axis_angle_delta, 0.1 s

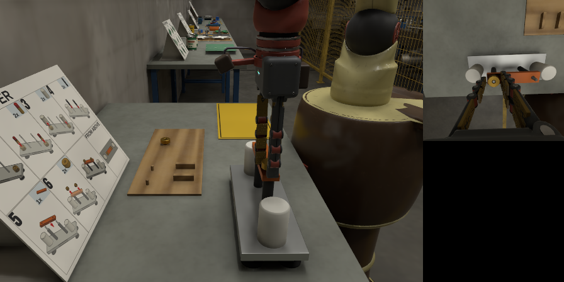R 473 274 159, -2 0 -100, -32 -95 1, 37. Camera 731 699 410, -30 -86 -41, -94 33 0

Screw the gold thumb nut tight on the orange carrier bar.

position: 0.0 0.0 0.0; rotation: -0.08 0.02 1.00 2.5; gripper: 1.9
